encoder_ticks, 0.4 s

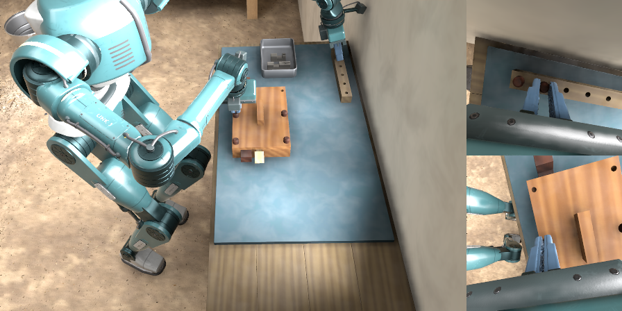R joints 80 22 -85 104 -90 75 -28, 376 37 883, -12 33 -94, 94 33 0, 3. L joints 77 51 -81 72 73 -75 42, 593 385 853, 24 8 -97, 33 -94 0, 15. Torso joints 341. Base. Camera 714 -782 1756, -25 58 -77, 94 34 -5
2953,2295,1076,3237,1028,2903,1727,3,2929,2626,1125,2869,2881,1189,2526,15,341,0,0,2048

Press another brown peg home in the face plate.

2979,2282,1100,3187,1066,2936,1693,6,2955,2632,1139,2881,2888,1150,2523,7,341,0,0,2048
